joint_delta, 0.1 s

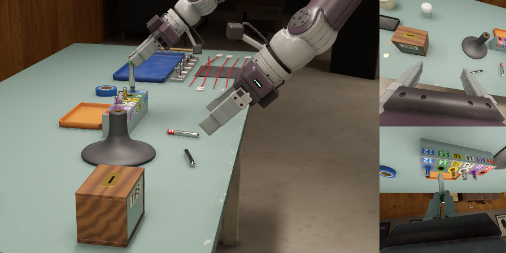R joints 1 63 -7 68 -130 -15 115, 760 -163 972, 72 17 -67, -30 95 -7, 13. L joints 23 -5 64 81 -81 -18 -118, 537 313 979, 71 -4 -70, -5 -100 0, 94. Torso joints 690. Camera 482 1337 1296, 9 -95 -31, -100 -10 2

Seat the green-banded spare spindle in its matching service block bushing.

R495518492489478515585487 L500500501500500500500500
